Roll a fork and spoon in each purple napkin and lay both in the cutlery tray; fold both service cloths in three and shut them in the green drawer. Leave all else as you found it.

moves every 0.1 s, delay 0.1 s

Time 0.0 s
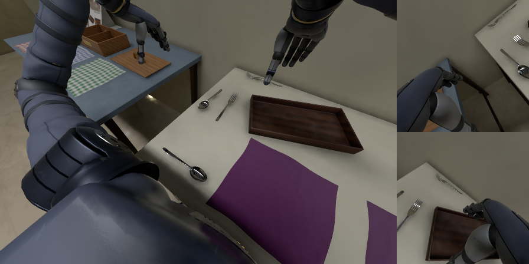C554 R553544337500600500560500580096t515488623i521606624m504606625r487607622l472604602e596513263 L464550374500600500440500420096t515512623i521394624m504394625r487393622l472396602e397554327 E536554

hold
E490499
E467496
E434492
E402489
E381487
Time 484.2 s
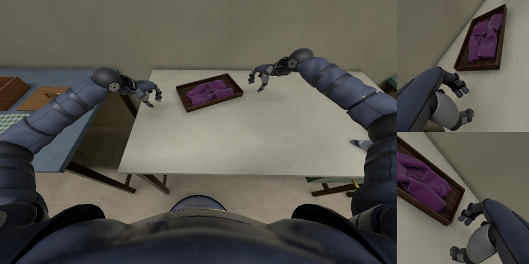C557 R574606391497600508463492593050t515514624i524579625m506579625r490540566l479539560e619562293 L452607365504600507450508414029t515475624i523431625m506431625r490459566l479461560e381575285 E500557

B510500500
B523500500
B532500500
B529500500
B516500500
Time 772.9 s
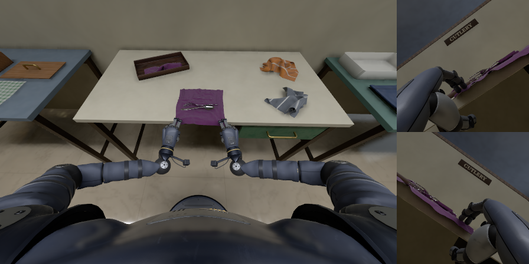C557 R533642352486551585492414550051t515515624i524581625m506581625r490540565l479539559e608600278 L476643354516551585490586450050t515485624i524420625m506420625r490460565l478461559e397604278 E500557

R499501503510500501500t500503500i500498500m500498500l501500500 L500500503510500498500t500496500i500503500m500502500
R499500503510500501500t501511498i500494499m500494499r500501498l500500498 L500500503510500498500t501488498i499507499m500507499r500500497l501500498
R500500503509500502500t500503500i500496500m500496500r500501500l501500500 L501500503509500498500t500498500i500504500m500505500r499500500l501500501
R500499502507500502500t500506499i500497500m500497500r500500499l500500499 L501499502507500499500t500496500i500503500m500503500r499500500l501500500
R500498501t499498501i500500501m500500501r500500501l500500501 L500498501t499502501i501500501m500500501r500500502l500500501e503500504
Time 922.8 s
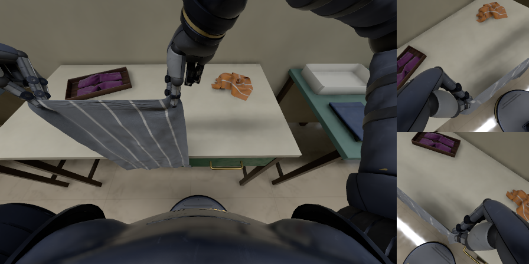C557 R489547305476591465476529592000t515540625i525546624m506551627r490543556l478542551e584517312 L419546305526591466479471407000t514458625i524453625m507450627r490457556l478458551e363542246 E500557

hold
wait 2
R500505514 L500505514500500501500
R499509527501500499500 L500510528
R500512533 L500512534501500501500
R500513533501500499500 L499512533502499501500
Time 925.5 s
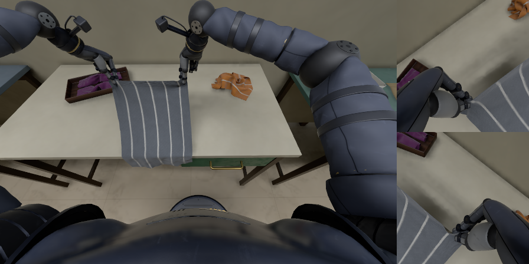C557 R487583371483594471479526594000t515540625i525546624m506551627r490543556l478542551e571540321 L418583370518594471483474405000t514458625i524453625m507451627r490457556l478458551e378528286 E500557

R500519519 L500519519
R500519519 L500519518e511506516
R500519518500500500500 L499519517e511506515
R499520517 L499519517e512507516
R500520517 L500520517
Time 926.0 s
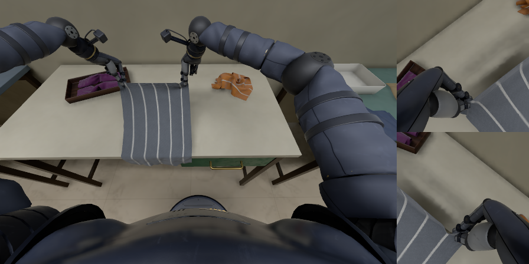C557 R487594381484594471479526594000t515540625i525546624m506551627r490543556l478542551e564546322 L418594381517594472483475405000t514458625i524453625m507451627r490457556l478458551e384532295 E500557

R500520516 L500519517
R500519515 L500520516
R499520515 L500520515
R499520515 L500520514
R499519513 L499519512
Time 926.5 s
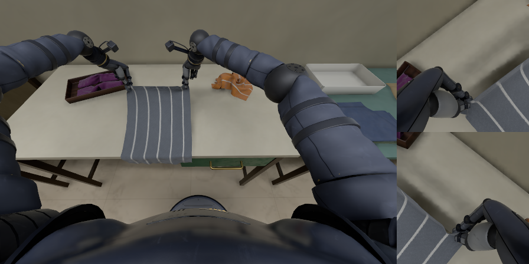C557 R487605391484594471479526594000t515540625i525546624m506551627r490543556l478542551e555552322 L418605390517594472483474405000t514458625i524453625m507451627r490457556l478458551e392539304 E500557

R500511507 L499511508
R500504502 L500503502
R501499500
hold
hold
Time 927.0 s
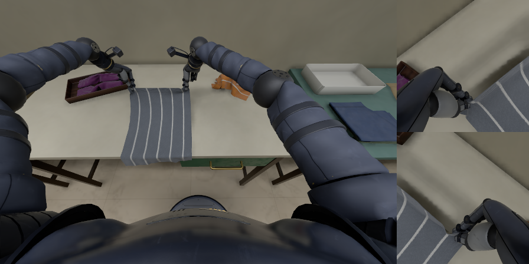C557 R487610394484594471479526594000t515540625i525546624m506551627r490543556l478542551e550555322 L417610394517595472483475405000t514458625i524453625m507451627r490457556l478458551e395543307 E500557

hold
L500500501
hold
hold
hold
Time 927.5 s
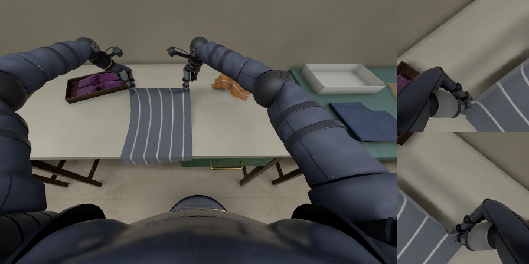C557 R487610394484594471479525595000t515540625i525546624m506551627r490543556l478542551e550555322 L417610394517595472483475405000t514458625i524453625m507451626r490457556l478458551e396543307 E500557

hold
hold
hold
hold
hold
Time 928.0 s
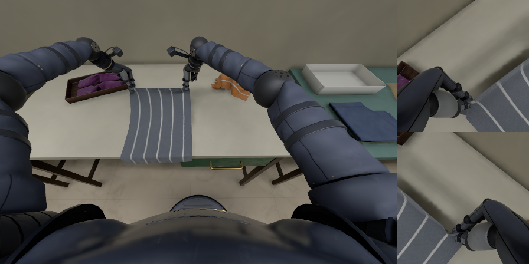C557 R487610394484594471479525595000t515540625i525546624m506551627r490543556l478542551e550555322 L417610394517595472483475405000t514458625i524453625m507451626r490457556l478458551e396543307 E500557

hold
hold
hold
hold
hold
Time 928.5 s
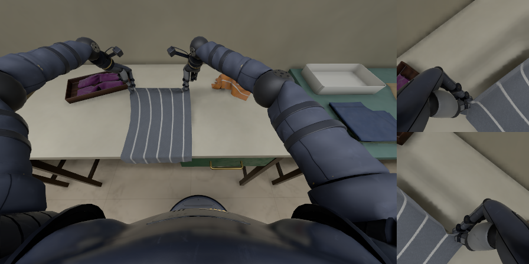C557 R487610394484594471479525595000t515540625i525546624m506551627r490543556l478542551e550555322 L417610394517595472483475405000t514458625i524453625m507451626r490457556l478458551e396543307 E500557

hold
hold
hold
hold
hold
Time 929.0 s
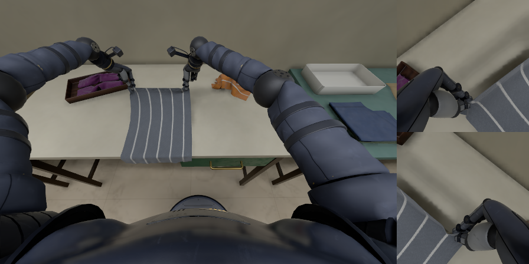C557 R487610394484594471479525595000t515540625i525546624m506551627r490543556l478542551e550555322 L417610394517595472483475405000t514458625i524453625m507451626r490457556l478458551e395543307 E500557

hold
hold
R500502504503500500500 L500502504503500500500
R500505508506501500500 L500505509506499500500
R500506510507502500500 L499506510507499500500
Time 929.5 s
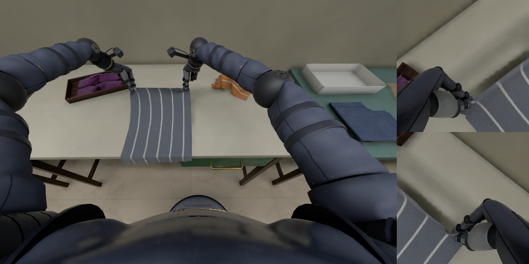C557 R487611396484595474480522595000t515540625i525546624m506551627r490543556l478542551e550555322 L417611395517595475484478404000t514458625i524453625m507451626r490457556l478458551e395543307 E500557

R500506510507501500500 L499506510507499500500
R500506510507501500500 L500506510507499500500
R500506509507502500500 L500506510507499500500
R499506509507502500500 L500506509507498500500
R500506510507501501500 L500506509506498501500
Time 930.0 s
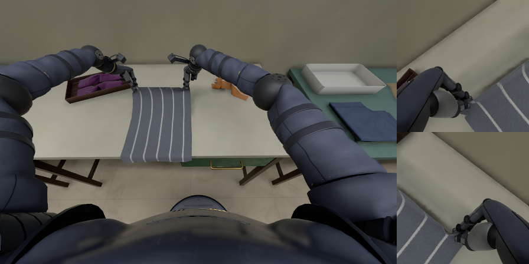C557 R487615402483598488483509598000t515540625i525546624m506551627r490543556l478542551e550557322 L417615401517598488486491401000t514458625i524453624m507451626r490457556l478458551e395546307 E500557

R500506510507501501500 L499506510507499501500e502501503
R500506509506501500500 L500505509507499500500e501502500
R500504505 L500502505
hold
L500500500501500500500
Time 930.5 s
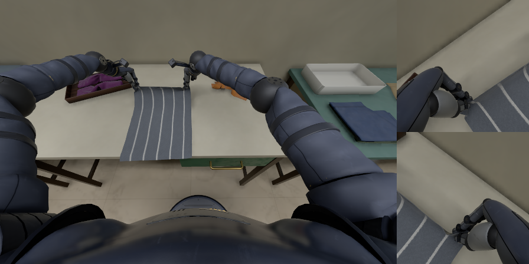C557 R487617406483598497484500599000t515540625i525546624m506551627r490543556l478542551e549560321 L417617406517598498488500401000t514458625i524453624m507451626r490457556l478458551e396548307 E500557

hold
hold
hold
hold
R500497496 L500497495
R500494492e513491501 L500494490
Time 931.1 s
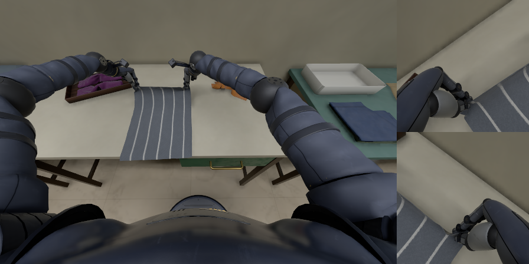C557 R486617406483598497484500599000t515540625i525546624m506551627r490543556l478542551e549560321 L417617406517598498488500401000t514458625i524453624m507451626r490457556l478458551e395548307 E500557

R501492488e515491503 L500492486
R501492487 L501492485
R501493486 L501493485
R501493486 L501493485
R501492484501501500500 L500492483
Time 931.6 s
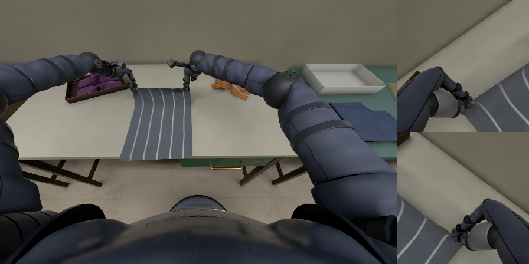C557 R487613399483598497484500599000t515540625i525546624m506551627r490543556l478542551e557556322 L417613398517598498488500401000t514458625i524453624m507451626r490457556l478458551e389543302 E500557

R500491482502501501500 L500490481501500500500
R500490480502500501500 L500490480502500500500
R501491479502500500500e517491499 L501491479503500500500
R501493479502500500500e515492499 L501493478
R501495478502500500500e515495498 L501496478502499499500e485501480
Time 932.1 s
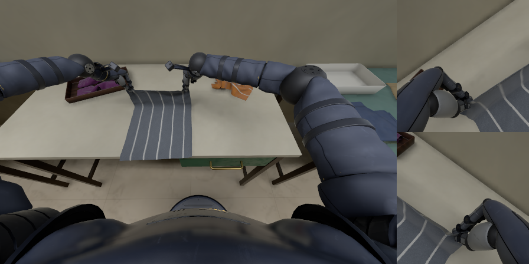C557 R487608389482598501485496599000t515540625i525546624m506551627r490543556l478542551e567552322 L417608387517599502489504401000t514458625i524453624m507451626r490457556l478458551e381537292 E500557

R501498478504501501500e515498498 L500499478505499498500e483507477
R501502477506502502500 L500501477507499498500e482509472
R501503476507501503500 L500502476507499498500e484510473
R501504476508501503500 L500504476507498498500
R502505477508502503500 L501505478508498497500
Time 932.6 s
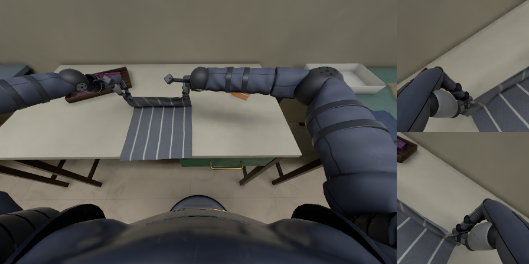C557 R487608377479597512487485598000t515540625i525546624m506551627r490543556l478542551e576552320 L417608375520597513491515401000t514458625i524454624m507451626r490457556l478458551e372540279 E500557

R501506478507502503500 L501506478508499497500
R501509479507501502500 L500509479508499498500
R500511480508501501500e505512497 L500511480508499499500
R501513481508502501500e501515497 L501513480508498499500
R500515481508502502500e500517497 L501515482509498499500
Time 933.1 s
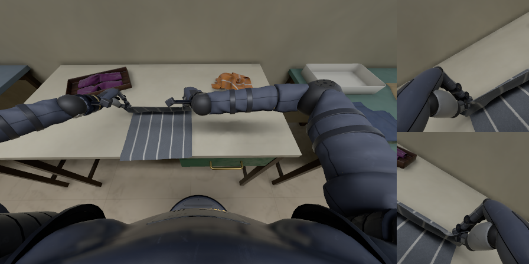C557 R487613365476593528491469595000t515540625i525546624m506551627r490543556l478542551e581560318 L418613364523593528495530405000t514459625i524454624m507451626r490457556l478458551e366547264 E500557

R501517483508502501500 L500517483508498500500
R500517485507502501500 L500516485508499499500
R500517487506501501500 L500516487507499499500
R500517488506501501500 L500516489506499499500
R501517489505501501500 L501516490506499499500
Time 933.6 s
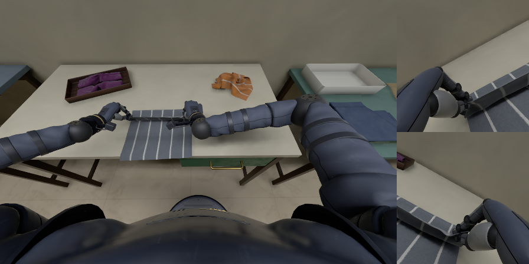C557 R488622357475588541495456590000t515540625i525545624m506551627r490543556l478542551e580570316 L418622356524588541498543410000t514459625i524454624m507452626r490457556l478458551e364553256 E500557

R501517490505501501500 L501517491505499500500
R500518492505501501500e495514496 L500517493505499500500
R500517494504501501500e494511497 L500516494505499499500
R500510496503500500500 L501510496504499499500
R500503499501500500500 L501503499
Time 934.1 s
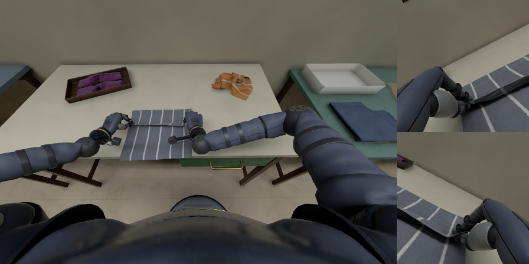C557 R487631353474583549497449586000t515540625i525545624m506551627r490543556l478542551e578578314 L418631352524583550501551414000t514459625i524454624m507452626r490457556l478458551e364558256 E500557

hold
R501500500
hold
hold
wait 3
R500502500502501498500 L500502499502500502500
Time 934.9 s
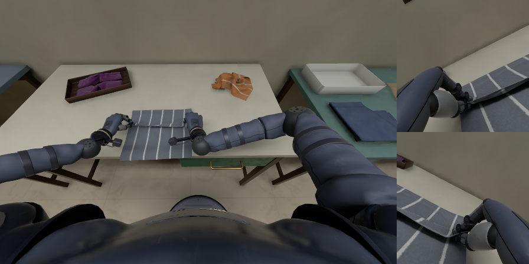C557 R488631353474583549497448586000t515540625i525545624m506551627r490543556l478542551e578579314 L418631352524583551501552415000t514459625i524454624m507452626r490457556l478458551e365558257 E500557

R499504499504501497500i494489495m498484490 L500504498504500504500m498514492
R499503498503500498500t502523490i496495497m499490493r500499502l500499501 Lt503478491i498505498m498507495r500501502l501501501
Rt501504497i499507501m500503497r500498506l501498505 L500500499t502497497i501491501m500494498r500501504l501502505
R500499499t501491499i501515502m500512499r500499506 L501498499t501510499i500485501m501485500r500503507
R500498498t502489500i501518502m500513500r500498507 L501498499t500514500i500485501m502485501r500502507
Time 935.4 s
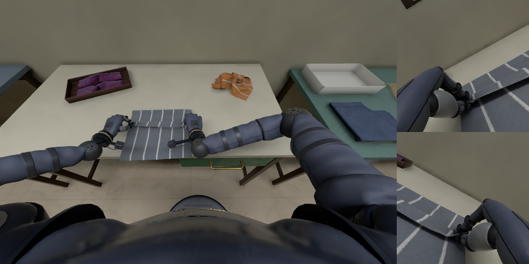C557 R488632353477582553496445583000t513539625i523546624m506552626r490542558l478541553e576580313 L418632351521582554499555416000t515458625i525450625m505450625r490458558l479459553e365559257 E500557

R500498499t502489500i500516500r500499505l500500502 Lt499514500i499487499m501488501r500501505l500500502
Rt500495500i500507499r500499503l500500502 L500499499t500506500i499495499m500496500r500500502l500500502
R500499500t500499500r500500502 Lt500501500i500499500m499500500r500500502
Rt500499500i500501499m500502499l500500502 Lt500501500i500499500m500499500l500500502
R501499498501500500500t500499500i500501500m500501500 L500500498501499500500i500499500m500499500
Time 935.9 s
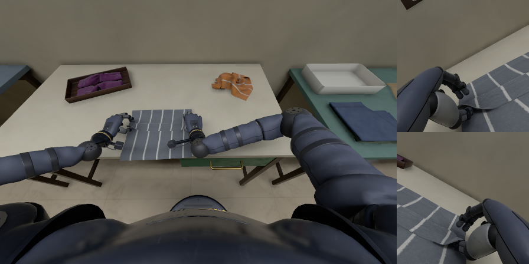C557 R488631352477582553496445584021t515529624i524565625m506565626r490540566l478540558e576580313 L418631351521582554499555417022t515472624i524435625m506435625r490460565l478460558e365559257 E500557

R502499496m500501500 L499499496t500501500i500499500l500501501
R503499493501501500500l501499501 L497498493501500500500
R505498491 L496497491501500500500
R505497489501500500500 L496497489501500500500
R505497489 L497497489501500500500
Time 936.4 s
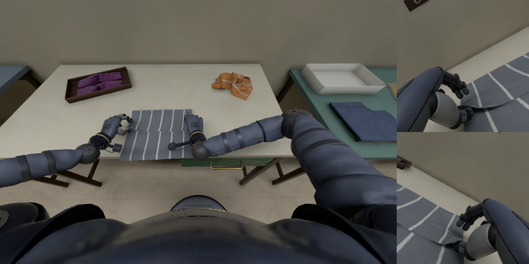C557 R489630350477581554497444583023t515528624i524566625m506566625r490540566l479539559e577581313 L417630348521581555500556417024t515473624i524434625m506434625r490460566l478461559e364557254 E500557

R504497490501500501500e502500499 L497497490501500500500
R504496491t500496500i500504500m500504500e501498500 L497496491t500505500i500495500m500495500
R502493492501500499500t500489500i500511500m500511500 L498493492501500501500t500510500i500490500m500490500
R502491494501500497500 L499491493501500502500m500491500
R501488494501500497500m500506500 L499488494500500503500t500506500
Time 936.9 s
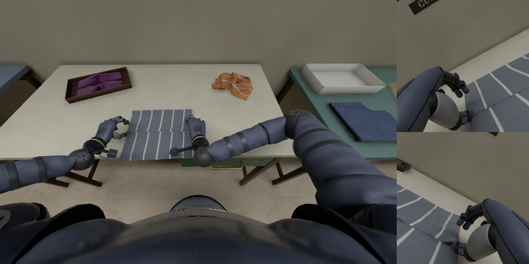C557 R491628344477580556497442582032t515523624i524571625m506571625r490540566l479539560e579581312 L415628343520580557500558419034t515477624i524429625m506429625r490460566l478461559e363554250 E500557

R501485494501500497500 L500485494500500503500i500498500
R500483494500500497500 L500483494501500503500
R501483496500500497500e498490505 L500483495501500503500
R501489498 L500489498
hold
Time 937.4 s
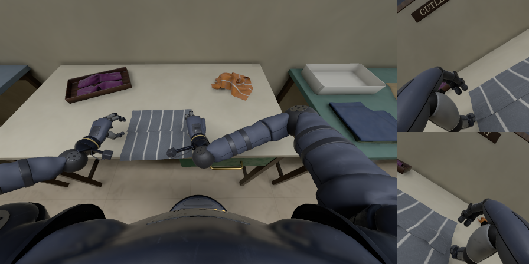C557 R492620341482580556494442581045t515517624i524577625m506577625r490540566l479539560e578577314 L415620340515580558497559419045t515483624i524423625m506423625r490460566l478461559e362550244 E500557

R500500500 L500500500
L500500500
B499500500
B492500500
B479500500
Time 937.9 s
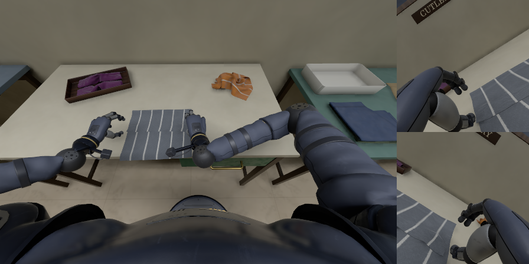C557 R492619341482581556493442581045t515517624i524577625m506577625r490540566l479539560e578576314 L415619339515580558496559419045t515483624i524423625m506423625r490460566l478461559e362549243 E500557

B465500500
B453500500
B446500500
B442500501
B444500501
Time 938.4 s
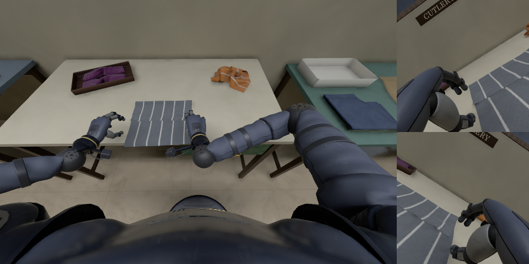C557 R492619341482581556493442581045t515517624i524577625m506577625r490540566l479539560e578576315 L415619340515580558496559419045t515483624i524423625m506423625r490460566l478461559e362549244 E500557

B449500500
B458500500
B470500500
B485500500
hold
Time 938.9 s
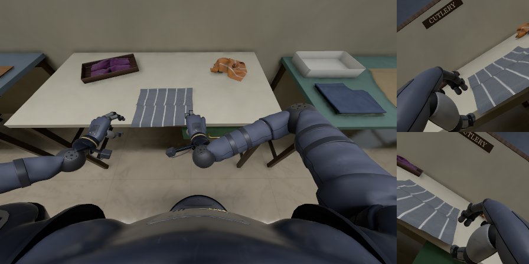C557 R492618341482580557493441581045t515517624i524577625m506577625r490540566l479539560e578576316 L415618340515580558496559419045t515483624i524423625m506423625r490460566l478461559e362549245 E500557

hold
hold
hold
hold
hold
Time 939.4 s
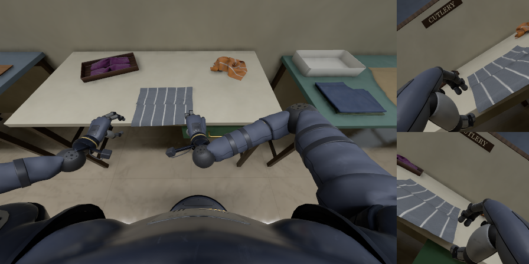C557 R492619341482581556493442581045t515517624i524577625m506577625r490540566l479539560e578576314 L415619339515580558496559419045t515483624i524423625m506423625r490460566l478461559e362549243 E500557

hold
hold
hold
R500501500t500499500 L501501500m500499500
R499508504503500499500t500492500i500507500m500507500 L503508505502500501500t500508500i500492500m500492500
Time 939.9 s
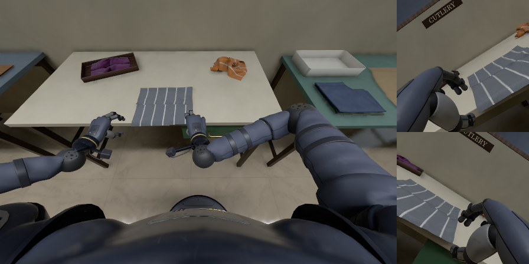C557 R492619341482581556493442581045t515517624i524577625m506577625r490540566l479539560e578576314 L415619339515580558496559419045t515483624i524423625m506423625r490460566l478461559e362549243 E500557

R497516509505499498500 L504516511505501502500
R496519512505499498500m500506500 L505519514505501503500t500506500
R497519512505499498500t500498500i500502500e492506499 L506519514505501503500
R497518511506499497500e491505500 L507519512506501503500
R497518511506499497500e490507499 L507518512506500503500
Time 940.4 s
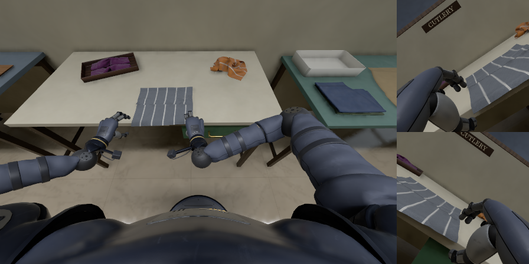C557 R490627346484577562490436576059t515509624i524584625m506584625r490540566l479539560e575580314 L417627345513576563493564424060t515491624i524416625m506416625r490460566l478461559e364557252 E500557

R497519511506499498500 L506518512505500503500
R497518510505499498500e494514494 L505518512505501502500
R498510506503500499500 L503511507
hold
L501499499
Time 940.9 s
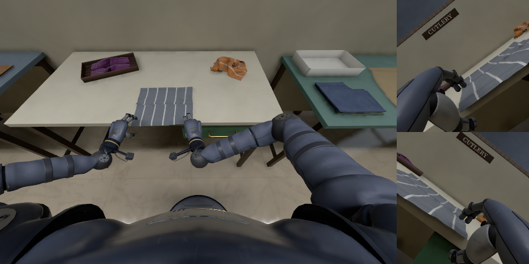C557 R489636351486571569486429570060t515509624i524584625m506584625r490540566l479539560e571585312 L420636351511571570489571430060t515491624i524416625m506416625r490460566l478461559e367566261 E500557

hold
R501501501 L500500501
R501505504 L500504502
R500509505 L500508502
R499509504 L500510501
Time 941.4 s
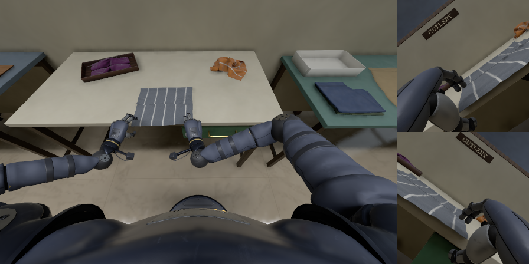C557 R489636352486571569487429569060t515509624i524584625m506584625r490540566l479539560e571585312 L420636352511571570489571430060t515491624i524416625m506416625r490460566l478461559e367567261 E500557

R500508503e501509495 L500509501
R500507502e503511493 L500508501
R501507502e502509494 L500506500
R500506501e500506496 L500505500
R500504500 L500504500
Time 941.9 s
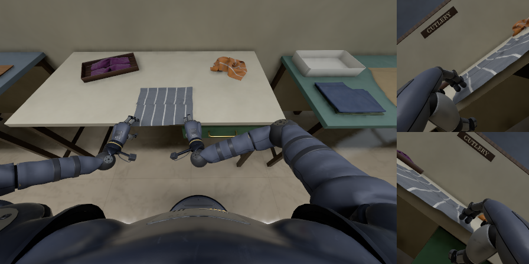C557 R489641354486571569487429569060t515509624i524584625m506584625r490540566l479539560e572590309 L420641352511571570489571430060t515491624i524416625m506416625r490460566l478461559e369570263 E500557

R500503499502500500500 L500503500502500500500
R500503498504500500500 L500503500504500500500
R500503498504500501500m500499500 L500503499504500500500i500501500
R500503498504500501500i500498500m500498500e501510494 L500503498504500499500m500501500
R500503496504500501500e502512492 L500503498504500499500
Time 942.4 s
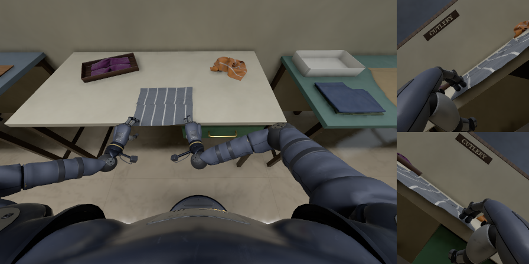C557 R489642354486567573487426566061t515509624i524586625m506586626r490540566l479539560e571592308 L420642352511567573489574434061t515491624i524415625m506414625r490460566l478461559e370572264 E500557

R500502496504500501500e501511492 L500502498504500499500m500502500
R500502496504500501500i500497500m500497499 L500502497504500499500i500502500m500503500
R501502495505500501500 L501502497504500500500i500502500
R500502494505500501500 L500502497504500500500i500502500
R500502494504500500500 L500501496504500499500
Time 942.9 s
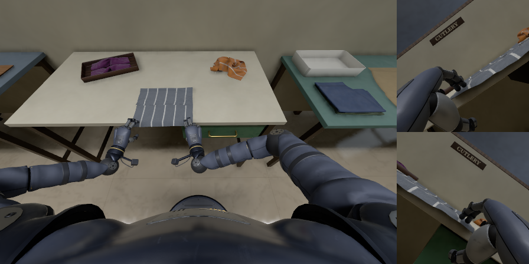C557 R489643352484560578489420559060t515509624i524585625m506585625r490540566l479539560e571597304 L420643351512561579491580440061t515491624i524415625m506415625r490460566l478461559e371575265 E500557

R500501496502500500500i499498500 Li499502500
Ri499500500 L501501500501500500500i499500500m500502499
Ri500501500 Li500499500
L500500500
Rm499499501 Lm500501500
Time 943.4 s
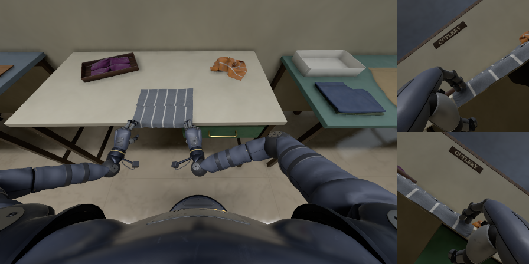C557 R489643350484557580489418556059t515509624i523583625m506584625r490540566l479539560e570598304 L420643350513557581491582444060t515491624i523416625m506416625r490460566l478461559e371576265 E500557

hold
Lm500501501
hold
hold
Lm499500500
